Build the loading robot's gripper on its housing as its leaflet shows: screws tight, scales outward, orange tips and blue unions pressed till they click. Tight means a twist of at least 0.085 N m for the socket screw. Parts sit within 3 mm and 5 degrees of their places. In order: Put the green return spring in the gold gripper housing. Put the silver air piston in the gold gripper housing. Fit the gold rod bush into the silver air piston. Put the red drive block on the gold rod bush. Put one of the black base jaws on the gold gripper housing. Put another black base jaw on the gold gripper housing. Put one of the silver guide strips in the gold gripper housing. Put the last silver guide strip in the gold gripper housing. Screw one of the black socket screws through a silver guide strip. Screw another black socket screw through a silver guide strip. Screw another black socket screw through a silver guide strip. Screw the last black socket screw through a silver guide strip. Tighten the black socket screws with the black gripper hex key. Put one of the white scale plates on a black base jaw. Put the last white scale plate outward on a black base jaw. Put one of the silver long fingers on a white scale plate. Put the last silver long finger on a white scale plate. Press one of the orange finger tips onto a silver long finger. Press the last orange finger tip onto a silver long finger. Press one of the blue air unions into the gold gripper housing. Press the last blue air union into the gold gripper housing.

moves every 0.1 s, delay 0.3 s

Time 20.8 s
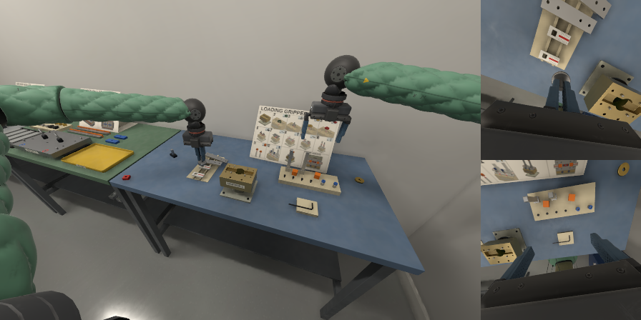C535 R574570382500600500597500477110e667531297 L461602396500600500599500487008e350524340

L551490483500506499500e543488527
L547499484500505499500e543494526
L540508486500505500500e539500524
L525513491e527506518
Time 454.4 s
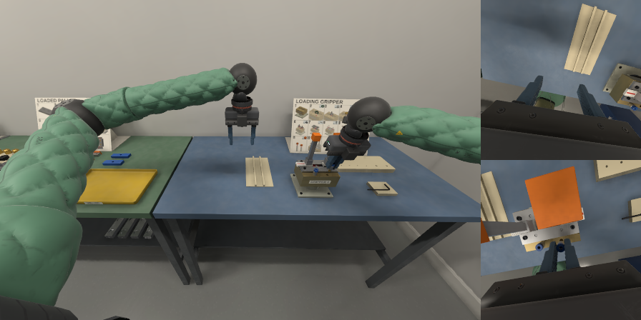C535 R583589366501596528600500498015e682548275 L502575384500600500600500500068e380543366

R499502498
R499500498499500500500
R499500499494500500500
R499501500489500500500
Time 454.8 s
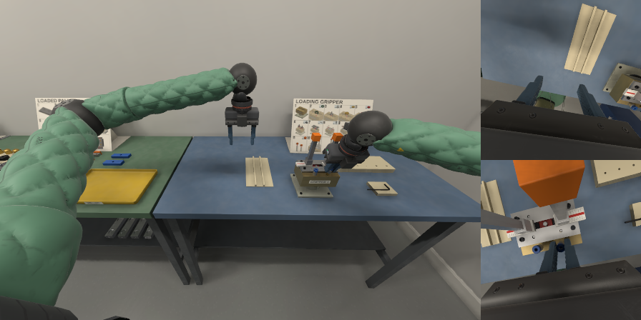C535 R583593366502592538600499497015e683551272 L502575384500600500600500500068e380543366

R499501501491500500500
R499502501
hold
hold
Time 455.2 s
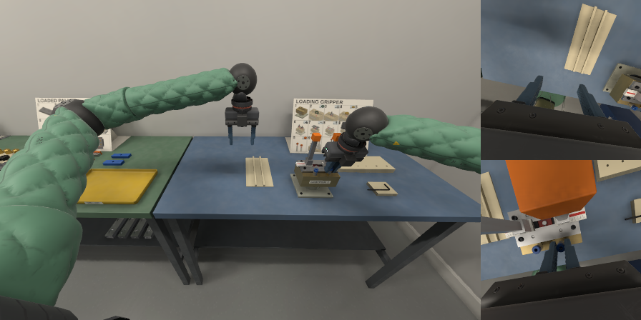C535 R583593366502596529600499497015e683551274 L502575384500600500600500500068e380543366

hold
hold
R500501499
R500504499
R499506499
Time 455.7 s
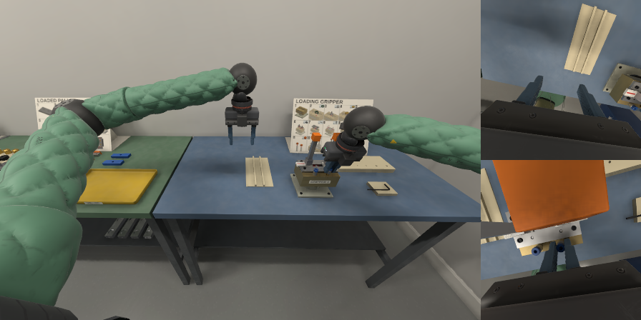C535 R583594366502596527600499497015e682551276 L502575384500600500600500500068e380543366

R499505499
R500504499e498501503
R500506499
hold
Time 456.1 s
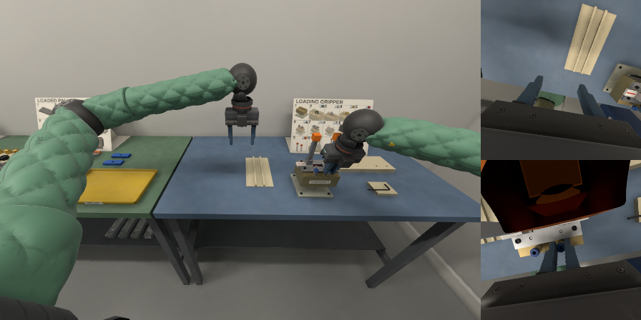C535 R583596366502596527600499497015e682551276 L502575384500600500600500500068e380543366

R500504499
R500500498
R500496498
R500495498
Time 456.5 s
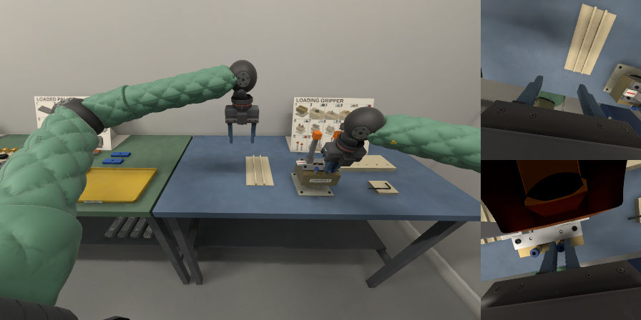C535 R583594367502596528600499497015e682549275 L502573384500600500600500500068e381543366

hold
hold
hold
R500495498500500499511
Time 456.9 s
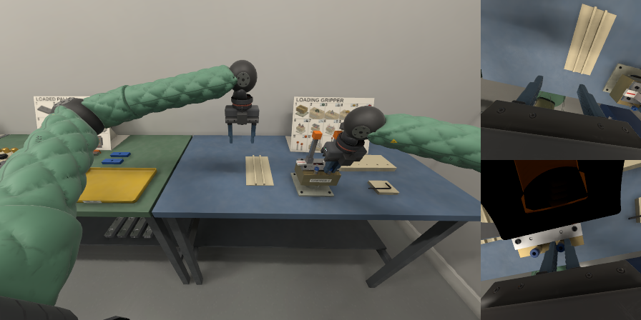C535 R583594366502596527600499497015e682549275 L502574384500600500600500500068e380542365

hold
hold
hold
hold
R499499500
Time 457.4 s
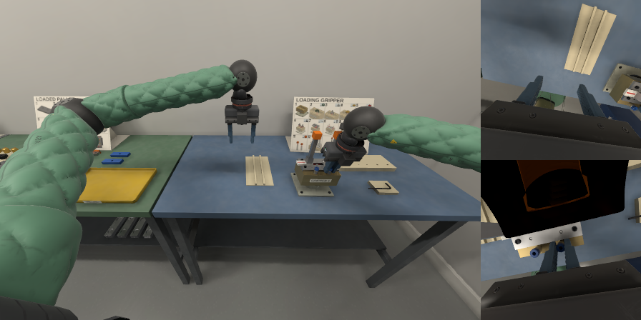C535 R583594366502596527600499497023e682549275 L502573384500600500600500500068e380542365

hold
hold
hold
R499492499500500500512
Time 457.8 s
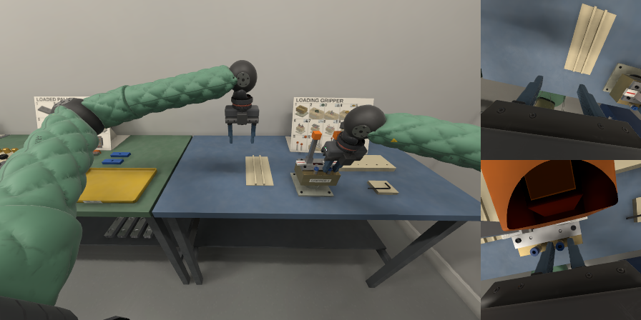C535 R583594366502596527600498497026e682549276 L502573384500600500600500500068e380543366

R500483499
R506472498
R515464496
R528464493
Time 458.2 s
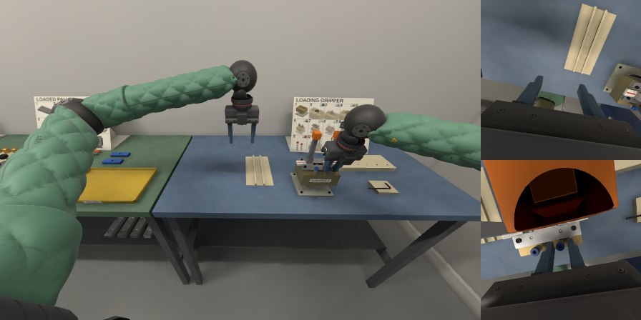C535 R583592366502596527600498497026e682548275 L502573384500600500600500500068e380543366

R539469491
R547475490e513497464
R548482490e512499464
R546488491e511504467
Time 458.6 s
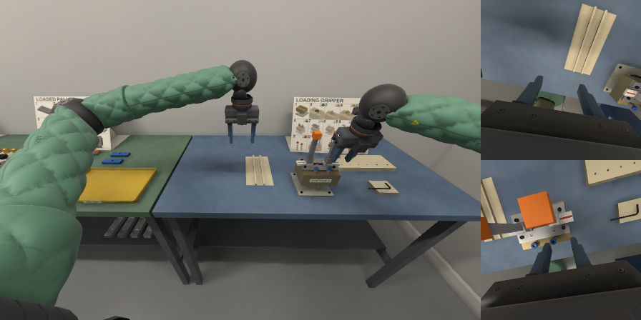C535 R590579365502596527600498497038e684544269 L502573384500600500600500500068e380543366

R542493492e509505471
R527502493e505506482
R513506496
R504504499
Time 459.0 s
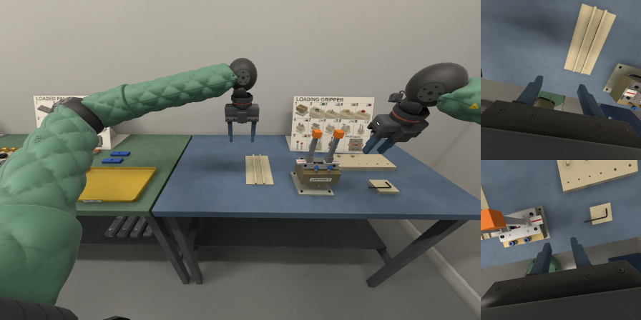C535 R611570361502596527600499497038e690543252 L502572384500600500600500500068e380542366

hold
hold
hold
hold
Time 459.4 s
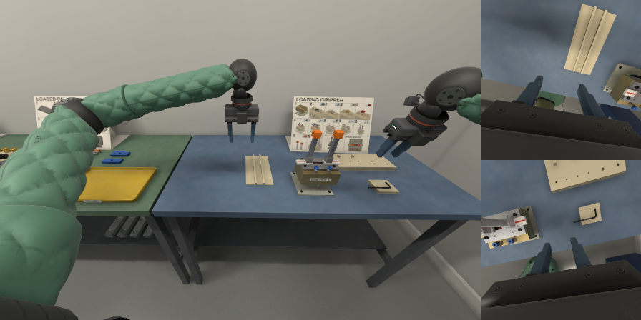C535 R619572359502596527600498497038e691544245 L502572384500600500600500500068e380542366

R499498499
hold
R498498499
hold
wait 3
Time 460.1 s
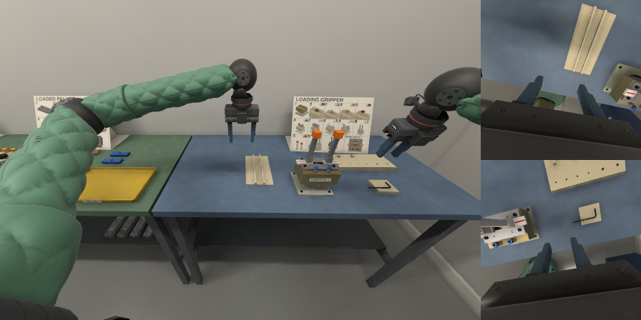C535 R619572359502596527600498497038e692544245 L502573384500600500600500500068e380542366

hold
hold
hold
hold
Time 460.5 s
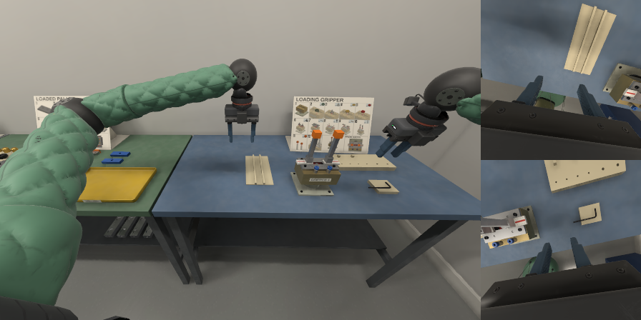C535 R619572359502596527600498497038e692544245 L502573384500600500600500500068e380542366

hold
hold
hold
hold
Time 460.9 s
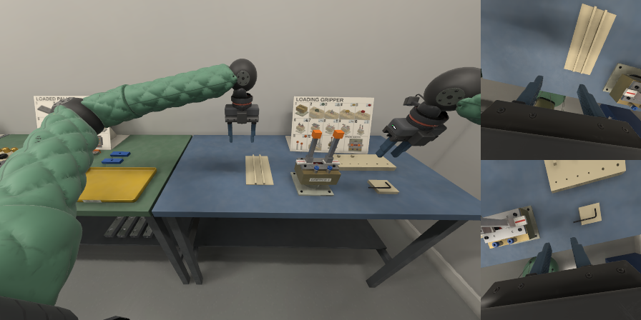C535 R619572359502596527600498497038e692544245 L502573384500600500600500500068e380542366

done
